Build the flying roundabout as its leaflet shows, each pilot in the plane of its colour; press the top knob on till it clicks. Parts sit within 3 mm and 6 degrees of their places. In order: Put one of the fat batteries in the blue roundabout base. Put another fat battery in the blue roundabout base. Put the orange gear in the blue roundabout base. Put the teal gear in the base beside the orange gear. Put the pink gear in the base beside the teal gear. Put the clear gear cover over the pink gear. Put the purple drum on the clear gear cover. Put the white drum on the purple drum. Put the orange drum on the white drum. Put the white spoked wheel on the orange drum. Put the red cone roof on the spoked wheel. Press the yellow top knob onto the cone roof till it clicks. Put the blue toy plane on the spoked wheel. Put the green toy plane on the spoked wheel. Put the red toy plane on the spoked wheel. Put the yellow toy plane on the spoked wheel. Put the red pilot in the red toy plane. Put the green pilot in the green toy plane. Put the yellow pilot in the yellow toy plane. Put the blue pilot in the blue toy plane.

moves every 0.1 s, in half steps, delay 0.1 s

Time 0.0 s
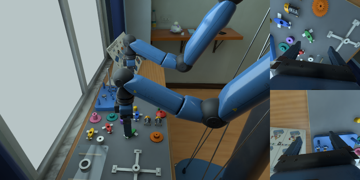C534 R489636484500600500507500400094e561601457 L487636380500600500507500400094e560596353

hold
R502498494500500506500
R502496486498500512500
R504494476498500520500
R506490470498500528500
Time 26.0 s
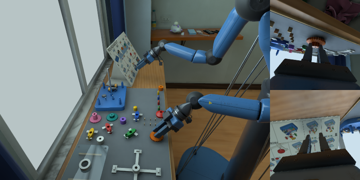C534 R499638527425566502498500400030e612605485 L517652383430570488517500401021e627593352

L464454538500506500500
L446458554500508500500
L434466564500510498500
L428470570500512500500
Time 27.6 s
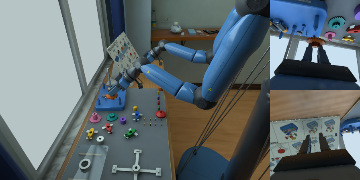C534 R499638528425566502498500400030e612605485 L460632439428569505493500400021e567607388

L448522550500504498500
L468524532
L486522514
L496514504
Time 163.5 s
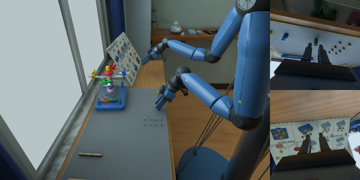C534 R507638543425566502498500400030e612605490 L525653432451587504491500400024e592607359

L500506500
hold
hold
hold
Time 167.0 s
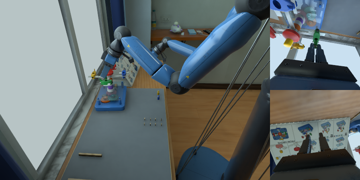C534 R507638543425566502498500400030e612605490 L456606439451587504491500400011e543596401

L500510500
L502510498
L502510498
L500510500
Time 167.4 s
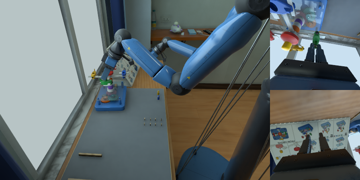C534 R507638543425566502498500400030e612605490 L456609439451587504491500400011e544597400

L500508500
L500504500
hold
hold
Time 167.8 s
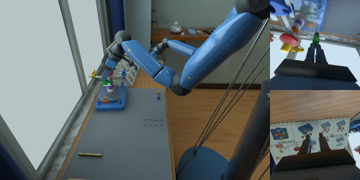C534 R507638543425566502498500400030e612605490 L456610439451587504491500400011e545597400

L500500500500500500510
L500500500500500500509
hold
hold
hold
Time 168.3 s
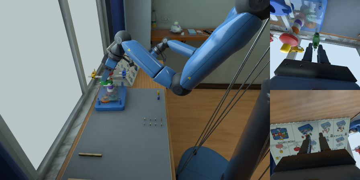C534 R507638543425566502498500400030e612605490 L456611439451587504491500400021e545597400

hold
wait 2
L502482500
L508468502
L532468510500500498500
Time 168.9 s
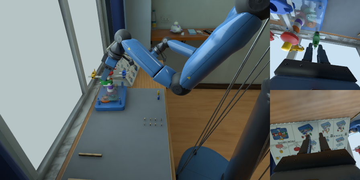C534 R507638543425566502498500400030e612605490 L456608439451587504491500400020e544597400

L558474520500500496504
L582486527500500496500
L596498533500500496500
L598514535500500496500
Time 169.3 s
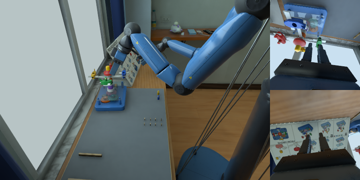C534 R507638543425566502498500400030e612605490 L470604444453588505491500400024e548598402

L594528537498500496500
L588542537498500494500
L584552539500500494500
L582558537500500494500
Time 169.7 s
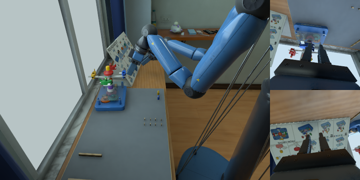C534 R507638543425566502498500400030e612605490 L493612453456590504491500400024e562603400

L582560537500500494500
L580560537500500494500
L578560535
L578562533500500494500
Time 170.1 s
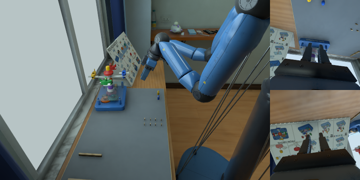C534 R507638543425566502498500400030e612605490 L511626461459591503491499400024e571606397

L576564533
L568562532502502494500
L558558526
L538544518
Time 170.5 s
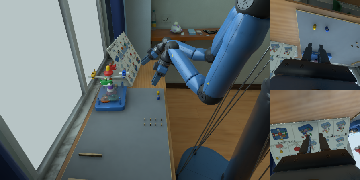C534 R507638543425566502498500400030e612605490 L524638467462592503491500400024e575607395

L518530508500500498500
L506514502
L502504500
hold
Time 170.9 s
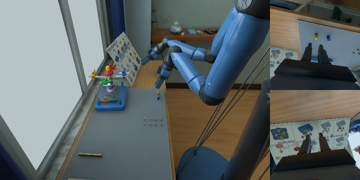C534 R507638543425566502498500400030e612605490 L528644469463593503491500400024e576607394

hold
L500512500
L500526500
L500534498
L500536498
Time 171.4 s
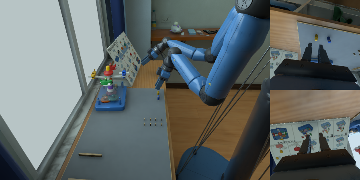C534 R507638543425566502498500400030e612605490 L528647469463593503491500400024e577607393

L500532500
L502526500500500500476
L502514500
L500504500
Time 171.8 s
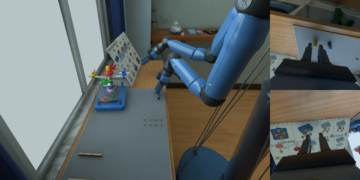C534 R507638543425566502498500400030e612605490 L528654469463593503491500400024e577607392

hold
L500500500
hold
hold
L500482500
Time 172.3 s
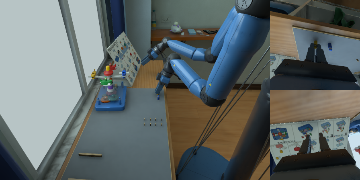C534 R507638543425566502498500400030e612605490 L528654469463593503491500400011e577607392

L494464500
L476446504
L456434508
L438430510500500498500
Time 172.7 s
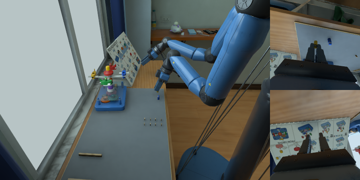C534 R507638543425566502498500400030e612605490 L526647469463593504491500400011e576607394

L426430512
L422432513
L422434513
L422436511
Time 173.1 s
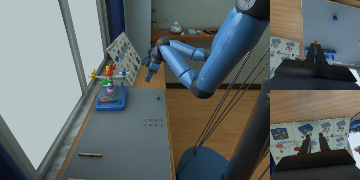C534 R507638543425566502498500400030e612605490 L509630472464593504491500400011e565602406

L420436511
L418438511
L414440509
L412446505500500502500
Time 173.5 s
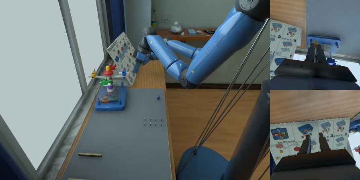C534 R507638543425566502498500400030e612605490 L493618475464593504491500400011e556597413

L410452501
L406456495
L404462489
L406470481
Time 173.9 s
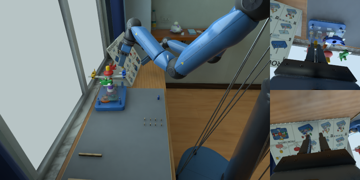C534 R507638543425566502498500400030e612605490 L470606475463593503491500400011e539585421

L406478473
L406486463
L410492457
L418500459
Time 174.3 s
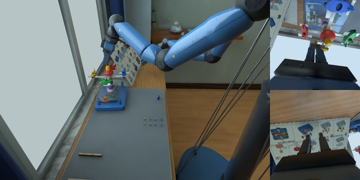C534 R507638543425566502498500400030e612605490 L452602469463593503491500400011e530578420

L430506462
L454512474
L478516486
L494512494
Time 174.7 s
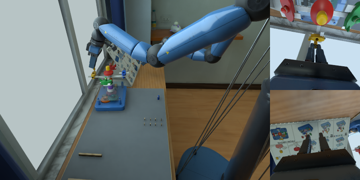C534 R507638543425566502498500400030e612605490 L436604461463593504491500400011e521572417

hold
hold
hold
L500508500
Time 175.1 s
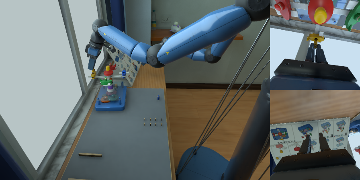C534 R507638543425566502498500400030e612605490 L435605461463593504491500400011e522572417

L500516500
L500516500
L500512500
L502510500
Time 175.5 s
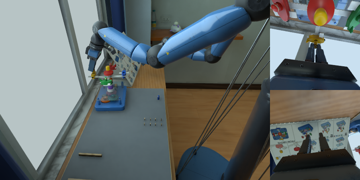C534 R507638543425566502498500400030e612605490 L435608461463593504491500400011e522573416

L502510500
L500508500
L500506500
hold
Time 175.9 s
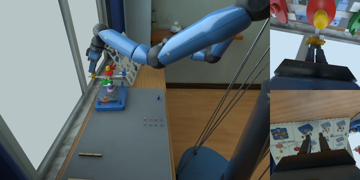C534 R507638543425566502498500400030e612605490 L435610461463593503491500400011e522574416

hold
hold
L500500500500500502510
L500500500500500502509
hold
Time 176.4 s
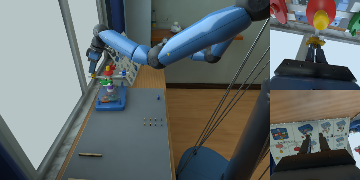C534 R507638543425566502498500400030e612605490 L435611461462593503491500400011e523574416

hold
hold
hold
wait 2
L502482498
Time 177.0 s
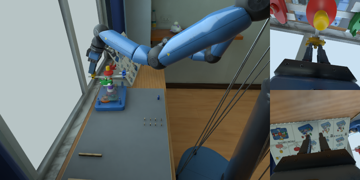C534 R507638543425566502498500400030e612605490 L435611461462593503491500400020e523574416

L508464500
L530456500502500502500
L556454500502502504504
L576458499500502506500
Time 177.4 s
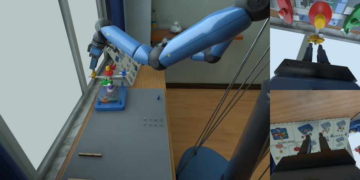C534 R507638543425566502498500400030e612605490 L440603461461592504490501400020e524575416

L590466501500502508500
L598482501500500506500
L600498501500500504500
L598518499498500504500
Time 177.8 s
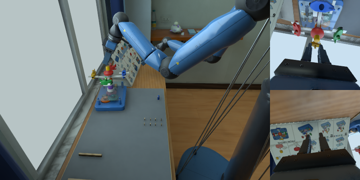C534 R507638543425566502498500400030e612605490 L459597461456590506489501401024e535586415

L594536497
L592548497
L590554497
L586556495500500500500
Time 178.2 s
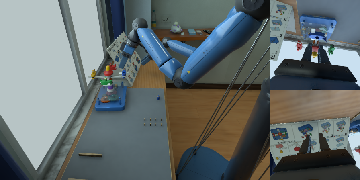C534 R507638543425566502498500400030e612605490 L480605461455589505489500401024e550596410

L584556491500500502500
L582558491500500504500
L582560491
L580560493500498502500
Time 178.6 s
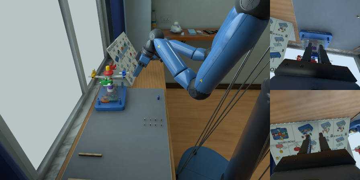C534 R507638543425566502498500400030e612605490 L501619459453588505489500401024e568605397

L580560493
L580562493500500502500
L576562495500500502500
L568558496
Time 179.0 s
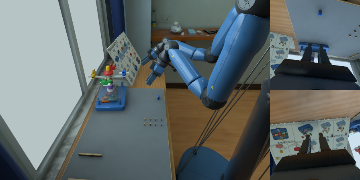C534 R507638543425566502498500400030e612605490 L516631458451587505490500401024e576608389

L556554496500498502500
L538542496
L520528498
L506514500
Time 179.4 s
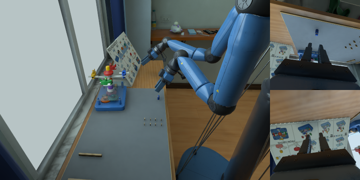C534 R507638543425566502498500400030e612605490 L527642457450586504491499400024e581609381

L502506500
L500500500
hold
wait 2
L500512500
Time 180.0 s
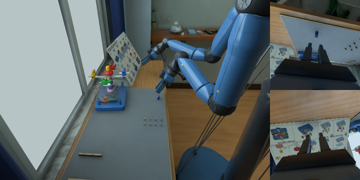C534 R507638543425566502498500400030e612605490 L527643457450587504491500400024e581609380

L500526500
L500536498
L500538498
L500534500
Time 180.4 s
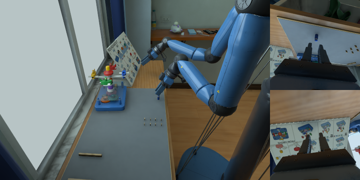C534 R507638543425566502498500400030e612605490 L527648457450587504491499400024e582609379

L500524500502500500476
L500514500
L500506500
hold
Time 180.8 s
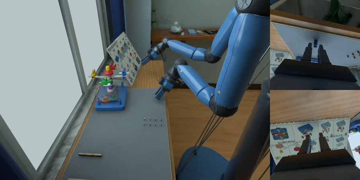C534 R507638543425566502498500400030e612605490 L527654457450586505491500400020e582609378

hold
hold
L500480500
L494456500500502500500
